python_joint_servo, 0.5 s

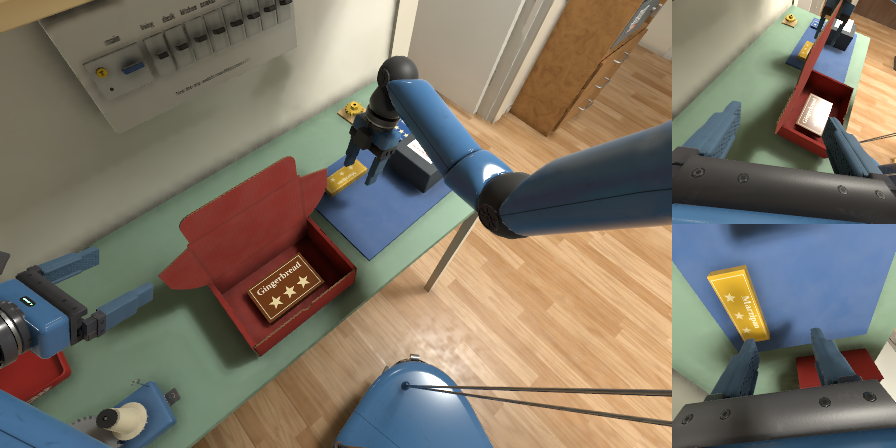R joints 26 19 76 19 -100 -102, 522 -349 98, 7 33 -94, -98 20 0, 60. L joints 12 28 81 58 -105 103, 608 138 284, 10 -81 -57, -99 -12 0, 94. Torso joints 831. Base. Camera 250 114 770, 30 -41 -86, -80 -60 1
right.servo_j([0.450, 0.337, 1.332, 0.336, -1.745, -1.774])
right.gripper.move(0.060)
left.servo_j([0.203, 0.493, 1.413, 1.006, -1.826, 1.802])
left.gripper.move(0.094)
torso.move(0.831)
base.move(0.000, 0.000, 0.000)

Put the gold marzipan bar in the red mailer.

right.servo_j([0.468, 0.517, 1.053, 0.305, -1.651, -1.827])
left.servo_j([0.204, 0.492, 1.415, 1.007, -1.827, 1.802])
